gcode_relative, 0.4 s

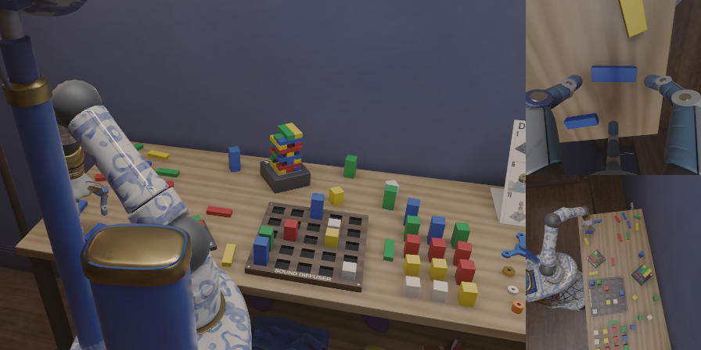R 420 361 41, 0 -1 -100, -67 74 0, 100, tips 0 -58 147, 50 29 147, -50 29 147. Base. Camera -674 -199 915, 84 5 -54, 6 -100 0

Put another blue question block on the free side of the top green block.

G91 G1 X-0.2 Y-0.4 Z-13.6 A0.0 B0.0 C-0.5 S94.7
M100 (thumb) 0.0 4.2 0.0
M100 (index) -2.9 -2.1 0.1
M100 (middle) 3.1 -1.7 0.0
